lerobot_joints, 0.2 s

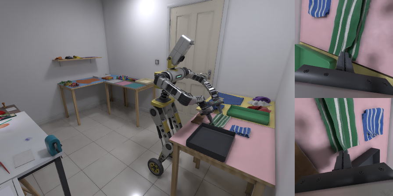R joints 72 16 -104 101 -146 77 9, 458 -7 802, 54 1 -84, 84 -2 54, 2. L joints 44 63 -71 111 43 -46 -37, 469 239 803, 53 -22 -82, -84 2 -55, 2. Torso joints 402. Base. Camera 762 -1213 1429, -61 71 -34, 76 65 -2
{"right_j1.pos": 71.5, "right_j2.pos": 16.0, "right_j3.pos": -104.2, "right_j4.pos": 100.6, "right_j5.pos": -145.7, "right_j6.pos": 76.9, "right_j7.pos": 9.1, "right_grip.pos": 2, "left_j1.pos": 43.7, "left_j2.pos": 62.9, "left_j3.pos": -70.6, "left_j4.pos": 111.4, "left_j5.pos": 42.6, "left_j6.pos": -46.4, "left_j7.pos": -36.6, "left_grip.pos": 2, "t1.pos": 401.8, "forward.pos": 0.0, "left.pos": 0.0, "turn_left.pos": 0.0}

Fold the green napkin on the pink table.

{"right_j1.pos": 70.2, "right_j2.pos": 15.7, "right_j3.pos": -105.2, "right_j4.pos": 100.1, "right_j5.pos": -147.7, "right_j6.pos": 76.6, "right_j7.pos": 10.3, "right_grip.pos": 0, "left_j1.pos": 42.0, "left_j2.pos": 62.6, "left_j3.pos": -70.9, "left_j4.pos": 110.7, "left_j5.pos": 40.2, "left_j6.pos": -44.7, "left_j7.pos": -35.6, "left_grip.pos": 0, "t1.pos": 401.8, "forward.pos": -0.1, "left.pos": 0.0, "turn_left.pos": 0.0}
